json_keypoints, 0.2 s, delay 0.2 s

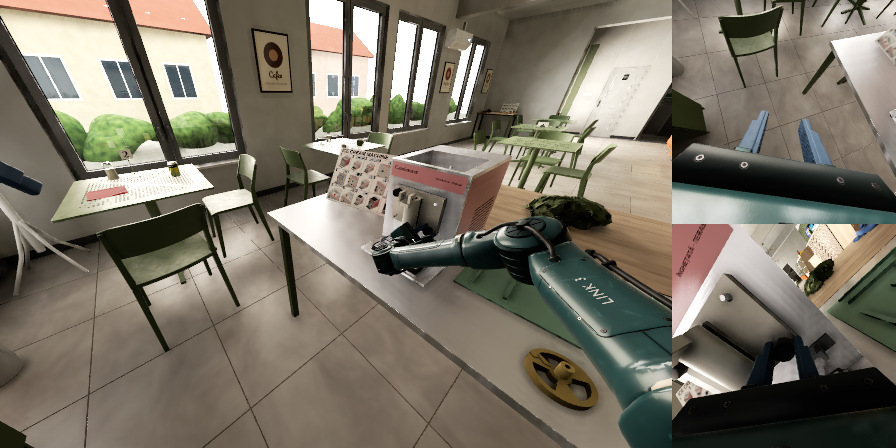R 641 -421 155, 49 -87 0, -72 -41 -56, 27. L 511 380 412, 64 0 -77, 0 -100 0, 43. Base. Camera 118 -19 527, 85 -18 -50, -20 -98 0
{"right": {"points": [582.1, -316.2, 154.5, 658.1, -411.1, 167.6, 624.2, -430.3, 141.5]}, "left": {"points": [433.9, 380.2, 504.6, 510.6, 348.8, 412.2, 510.8, 411.8, 412.5]}, "base": [0.0, 0.0, 0.000]}

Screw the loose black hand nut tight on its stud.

{"right": {"points": [582.1, -316.3, 154.0, 666.2, -406.5, 165.8, 616.2, -434.9, 143.1]}, "left": {"points": [433.7, 380.3, 504.6, 510.3, 348.9, 412.2, 510.6, 411.9, 412.5]}, "base": [-0.1, 0.1, 0.000]}
